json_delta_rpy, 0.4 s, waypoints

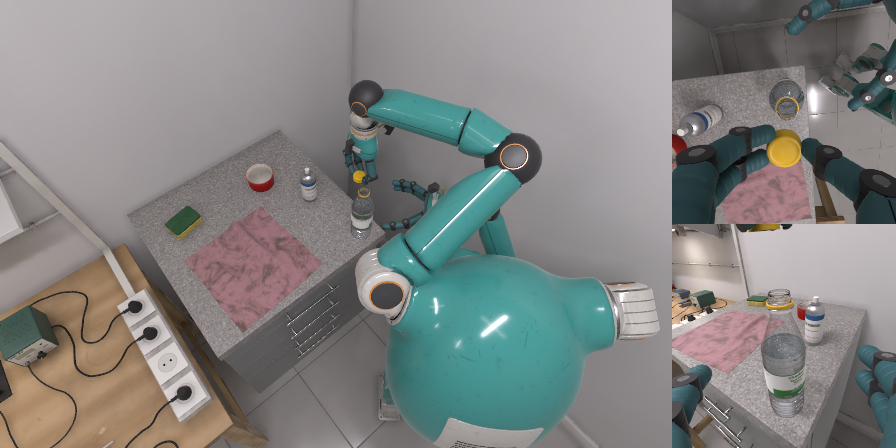R 329 201 1041, 16 94 -30, 98 -17 -1, 124, tips 0 -71 146, 12 70 146, -12 70 147. L 336 296 1156, 1 1 -100, -81 -58 -1, 23, tips 0 22 146, 12 -15 146, -12 -19 145. Camera -299 286 1925, 53 6 -85, 10 -99 -1

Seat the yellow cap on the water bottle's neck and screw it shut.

{"right": {"position": {"x": -1.4, "y": 6.0, "z": 1.9}, "rotation": {"roll": 0.6, "pitch": -1.2, "yaw": -0.9}, "grip": 0.97, "thumb": {"thumb_x": 0.0, "thumb_y": 1.4, "thumb_z": 0.0}, "index": {"index_x": 0.0, "index_y": -1.5, "index_z": 0.0}, "middle": {"middle_x": 0.0, "middle_y": -1.5, "middle_z": 0.0}}, "left": {"position": {"x": -0.1, "y": -0.1, "z": 0.3}, "grip": 0.06, "thumb": {"thumb_x": 0.0, "thumb_y": -9.4, "thumb_z": -3.0}, "index": {"index_x": 0.0, "index_y": 6.1, "index_z": -2.1}, "middle": {"middle_x": 0.0, "middle_y": 8.0, "middle_z": -2.8}}}
